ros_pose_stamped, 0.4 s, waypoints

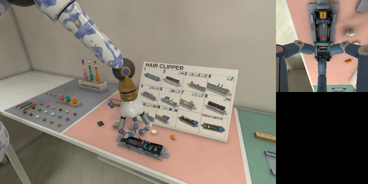R 474 -336 70, 0 -15 -99, 86 -50 8, 30, tips 0 -24 132, 21 13 133, -17 10 131. Base. Camera 69 -548 467, 80 40 -44, 44 -90 -2
pose: {position: {x: 0.4739, y: -0.3356, z: 0.0696}, orientation: {x: 0.865, y: 0.495, z: -0.037, w: 0.067}}
gripper: {position: 0.0295}
thumb: {thumb_x: 0.0000, thumb_y: -0.0245, thumb_z: 0.1324}
index: {index_x: 0.0208, index_y: 0.0127, index_z: 0.1329}
middle: {middle_x: -0.0167, middle_y: 0.0100, middle_z: 0.1305}
base: {forward: 0.0000, left: 0.0000, turn_left: 0.000}

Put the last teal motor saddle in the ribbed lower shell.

pose: {position: {x: 0.4778, y: -0.4016, z: 0.0456}, orientation: {x: 0.858, y: 0.501, z: -0.051, w: 0.097}}
gripper: {position: 0.0149}
thumb: {thumb_x: 0.0000, thumb_y: -0.0220, thumb_z: 0.1308}
index: {index_x: 0.0179, index_y: 0.0096, index_z: 0.1306}
middle: {middle_x: -0.0167, middle_y: 0.0096, middle_z: 0.1303}
base: {forward: 0.0001, left: 0.0001, turn_left: 0.000}
